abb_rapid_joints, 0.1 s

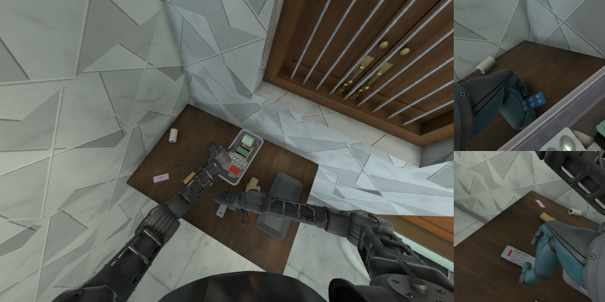R joints 13 40 -72 114 28 -43 15, 239 2 805, -19 10 -98, 52 85 -2, 27, tips 16 17 107, 16 76 107, 6 43 74, -10 40 66. L joints 23 -1 -49 60 -21 -65 98, 554 17 756, 12 -17 -98, -78 -63 2, 20, tips 17 -23 106, 17 -71 108, 6 -43 74, -10 -40 66. Torso joints 467. Base. Head -6 69. Camera 216 -6 1605, 36 -4 -93, -10 -99 0
T_ROB_R: MoveAbsJ [13.2,39.7,-72.4,114.4,27.6,-42.7,14.9], vmax, fine, tool0;
T_ROB_R: g_MoveTo 27.4;
T_ROB_R: Set_thumb [16.0,17.4,106.8];
T_ROB_R: Set_index [16.4,76.3,107.3];
T_ROB_R: Set_middle [6.4,43.4,74.3];
T_ROB_R: Set_ring [-9.8,40.4,66.1];
T_ROB_L: MoveAbsJ [23.2,-1.2,-48.8,60.2,-20.9,-65.2,98.3], vmax, fine, tool0;
T_ROB_L: g_MoveTo 19.6;
T_ROB_L: Set_thumb [16.7,-22.6,106.5];
T_ROB_L: Set_index [16.9,-71.0,107.6];
T_ROB_L: Set_middle [6.2,-43.4,74.2];
T_ROB_L: Set_ring [-10.0,-40.0,65.9];
Set_torso [466.6];
Set_base [0.0,0.0,0.0];
Set_head [-5.8,68.7];

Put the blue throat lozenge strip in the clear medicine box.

T_ROB_R: MoveAbsJ [13.2,39.8,-72.4,114.5,27.6,-42.7,15.0], vmax, fine, tool0;
T_ROB_R: Set_thumb [16.0,17.4,106.7];
T_ROB_R: Set_middle [6.4,43.4,74.9];
T_ROB_R: Set_ring [-9.8,40.4,66.8];
T_ROB_L: MoveAbsJ [23.6,-1.2,-49.4,59.2,-20.6,-64.6,98.9], vmax, fine, tool0;
T_ROB_L: g_MoveTo 14.9;
T_ROB_L: Set_thumb [17.2,-25.3,106.4];
T_ROB_L: Set_index [17.4,-66.2,107.6];
T_ROB_L: Set_middle [6.2,-43.5,73.4];
T_ROB_L: Set_ring [-10.0,-40.0,66.0];
Set_head [-5.9,68.6];
